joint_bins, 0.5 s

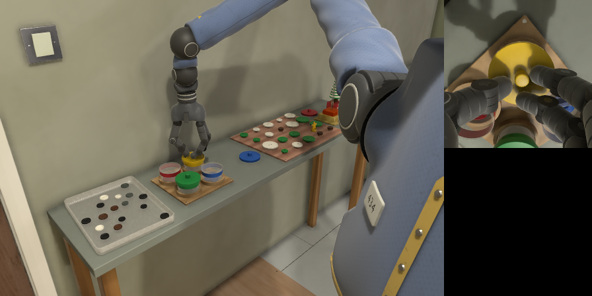R joints 7 118 -26 119 -61 15 -60, 460 -697 80, 0 0 -100, -100 9 0, 10, tips 0 -18 176, 15 22 178, -15 9 175. Torso joints 553. Base. Camera 387 376 612, -2 -90 -44, -100 4 -3

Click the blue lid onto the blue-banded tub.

128 128 128 128 128 128 128 32 128 128 128 128 125 128 128 130 129 128 128 128 128
